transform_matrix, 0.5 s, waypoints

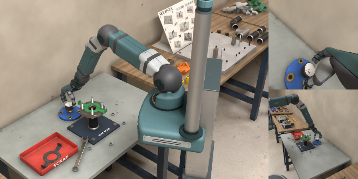R 631 -308 79, 0 0 -100, 87 -49 0, 66, tips 15 6 125, 21 87 126, 4 87 126. Base. Camera -112 1333 1333, 19 -81 -55, -97 -23 0
matrix: 0.491 0.871 -0.004 0.631 0.871 -0.491 -0.001 -0.308 -0.003 -0.003 -1.000 0.079; gripper: 0.066; thumb: 0.015 0.006 0.125; index: 0.021 0.087 0.126; middle: 0.004 0.087 0.126
base: 0.000 0.000 0.000

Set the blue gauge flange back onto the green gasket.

matrix: 0.492 0.871 -0.005 0.630 0.871 -0.492 -0.002 -0.308 -0.004 -0.004 -1.000 0.038; gripper: 0.065; middle: 0.004 0.088 0.125
